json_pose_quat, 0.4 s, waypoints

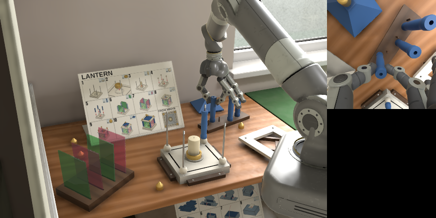R 507 -470 118, -5 0 -100, -100 1 5, 14, tips 0 -22 175, 30 112 167, 0 16 178, -30 112 167. Base. Camera 22 922 793, 41 -80 -44, -89 -45 -1
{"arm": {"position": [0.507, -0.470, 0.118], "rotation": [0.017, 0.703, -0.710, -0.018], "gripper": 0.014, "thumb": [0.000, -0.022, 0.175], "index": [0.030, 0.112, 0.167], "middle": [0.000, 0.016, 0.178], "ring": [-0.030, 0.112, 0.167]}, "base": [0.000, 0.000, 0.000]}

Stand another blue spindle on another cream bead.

{"arm": {"position": [0.507, -0.468, 0.155], "rotation": [0.015, 0.707, -0.707, -0.018], "gripper": 0.000, "thumb": [0.000, -0.004, 0.168], "index": [0.030, 0.099, 0.174], "middle": [0.000, -0.011, 0.164], "ring": [-0.030, 0.099, 0.175]}}
